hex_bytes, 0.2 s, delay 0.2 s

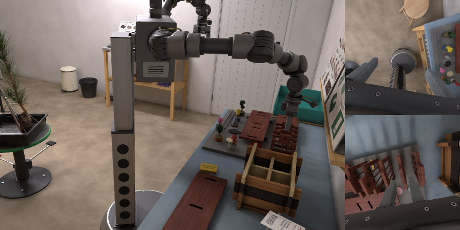R 552 551 1173, 0 100 0, -40 0 -92, 28. L 191 309 1827, 0 100 0, 59 0 -81, 110. Base. Camera 732, 2 40 92, 100 -4 0

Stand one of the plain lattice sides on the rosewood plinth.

7FE7FA8C080180D80EBDD800800800800800800000800800800
